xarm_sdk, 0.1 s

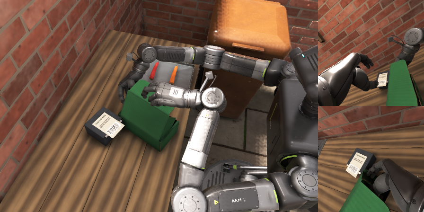R 673 -31 119, -31 74 -59, 88 0 -47, 23, tips 15 24 125, 24 61 126, 6 62 126, -10 41 62, -22 39 56. L 546 35 270, 57 -11 -81, -82 -4 -57, 47, tips 15 -16 124, 24 -78 125, 6 -78 125, -10 -40 66, -22 -39 60. Base. Camera 416 544 935, 13 -58 -80, -97 -25 3
right.set_servo_cartesian([673.1, -31.2, 119.0, -141.7, -41.1, 62.4])
right.set_gripper_position(199)
right.move_thumb(14.5, 24.4, 124.9)
right.move_index(24.0, 61.3, 125.7)
right.move_middle(6.1, 62.5, 125.5)
right.move_ring(-9.9, 40.6, 62.0)
right.move_little(-21.6, 39.4, 56.4)
left.set_servo_cartesian([546.3, 34.8, 270.3, -144.9, -6.3, -91.7])
left.set_gripper_position(421)
left.move_thumb(14.9, -15.6, 124.4)
left.move_index(23.7, -78.2, 125.4)
left.move_middle(6.2, -78.0, 125.4)
left.move_ring(-9.6, -39.9, 66.2)
left.move_little(-21.6, -39.4, 59.6)
base.move(0.0, 0.0, 0.0)

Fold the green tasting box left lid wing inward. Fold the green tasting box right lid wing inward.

right.set_servo_cartesian([672.3, -28.1, 114.6, -141.3, -40.9, 62.3])
right.set_gripper_position(52)
right.move_thumb(15.5, 29.4, 123.9)
right.move_index(23.9, 59.8, 124.7)
right.move_middle(6.0, 59.6, 124.9)
right.move_ring(-10.1, 40.6, 62.5)
right.move_little(-21.3, 39.2, 56.7)
left.set_servo_cartesian([547.2, 5.5, 266.3, -142.6, -1.2, -90.3])
left.set_gripper_position(424)
left.move_thumb(15.0, -15.8, 124.4)
left.move_index(23.6, -78.9, 125.3)
left.move_ring(-9.6, -39.9, 66.3)
left.move_little(-21.4, -39.5, 59.6)
base.move(0.1, 0.2, 0.1)
